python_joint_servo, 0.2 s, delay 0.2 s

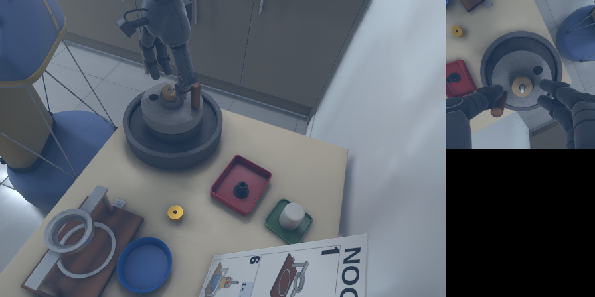R joints -21 134 31 120 -69 35 22, 609 -395 176, 0 0 -100, -57 82 0, 58, tips 0 -40 176, 15 40 178, -15 40 178. Torso joints 455. Camera 678 -870 577, 7 60 -80, 100 -2 8
arm.servo_j([-0.366, 2.334, 0.535, 2.097, -1.206, 0.612, 0.380])
arm.gripper.move(0.058)
arm.move_thumb(0.000, -0.040, 0.176)
arm.move_index(0.015, 0.040, 0.178)
arm.move_middle(-0.015, 0.040, 0.178)
torso.move(0.455)

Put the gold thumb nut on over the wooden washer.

arm.servo_j([-0.289, 2.338, 0.456, 2.005, -1.273, 0.672, 0.176])
arm.gripper.move(0.040)
arm.move_thumb(0.000, -0.032, 0.176)
arm.move_index(0.015, 0.030, 0.178)
arm.move_middle(-0.015, 0.030, 0.178)
